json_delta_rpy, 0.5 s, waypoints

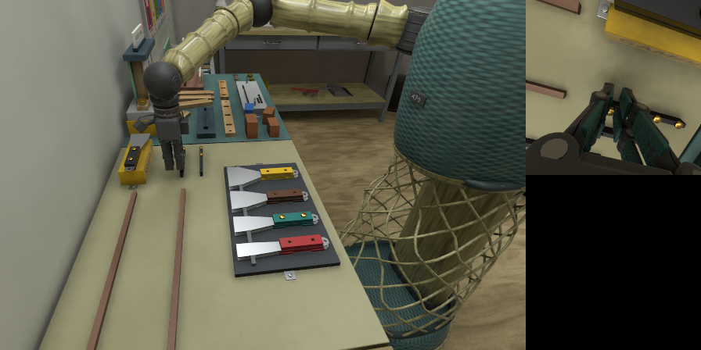R 838 -103 46, 0 0 -100, -7 -100 0, 12. Base. Camera 778 635 523, -21 -78 -59, -97 23 4

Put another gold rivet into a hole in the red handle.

{"arm": {"position": {"x": -63.1, "y": 78.8, "z": 30.0}, "rotation": {"roll": -0.3, "pitch": -0.3, "yaw": 0.3}, "grip": 0.06}}
